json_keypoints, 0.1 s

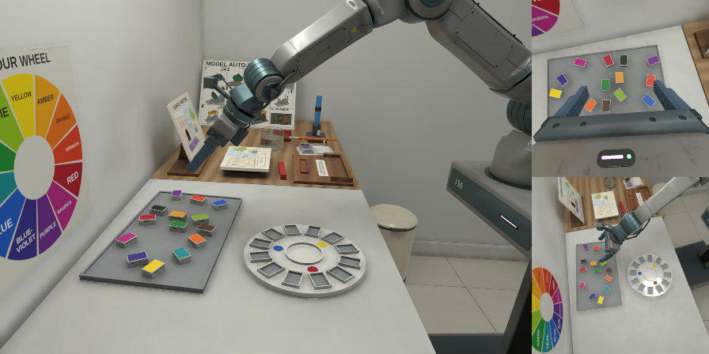R 811 -25 176, 59 -15 -80, -22 -97 2, 110. Base. Camera 721 806 463, -6 -93 -37, -100 5 4
{"arm": {"points": [740.7, -7.6, 271.1, 825.7, 38.1, 174.6, 796.8, -88.6, 176.7]}, "base": [0.0, 0.0, 0.000]}

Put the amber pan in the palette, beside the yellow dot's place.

{"arm": {"points": [751.9, -3.7, 258.8, 837.0, 42.2, 162.5, 808.3, -84.6, 164.4]}}
